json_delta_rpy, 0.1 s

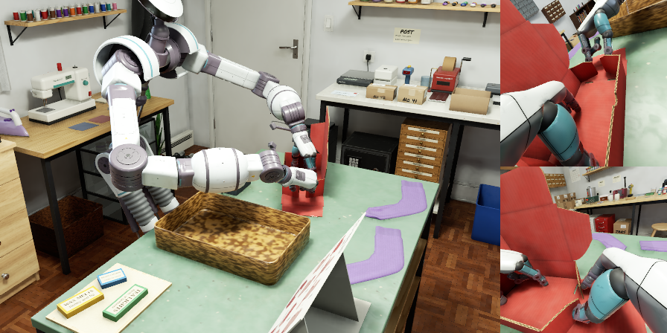R 741 -183 53, -15 64 -75, 98 21 -1, 24, tips 21 26 156, 23 87 159, 8 54 83. L 701 11 21, 0 -1 -100, -77 64 0, 69, tips 19 3 153, 19 -118 154, 9 -55 89. Base. Camera 1056 -1731 843, -29 87 -41, 95 32 0

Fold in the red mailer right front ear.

{"right": {"position": {"x": 0.7, "y": 3.9, "z": 0.8}, "rotation": {"roll": -0.9, "pitch": 0.0, "yaw": 0.0}, "grip": 0.34, "thumb": {"thumb_x": 0.1, "thumb_y": 3.0, "thumb_z": -0.7}, "index": {"index_x": 0.2, "index_y": -2.9, "index_z": -1.3}, "middle": {"middle_x": 0.0, "middle_y": 1.0, "middle_z": -0.3}}, "left": {"grip": 0.46, "thumb": {"thumb_x": 0.0, "thumb_y": -1.0, "thumb_z": 0.0}, "index": {"index_x": 0.0, "index_y": 1.0, "index_z": 0.0}, "middle": {"middle_x": 0.0, "middle_y": 0.0, "middle_z": -1.0}}}
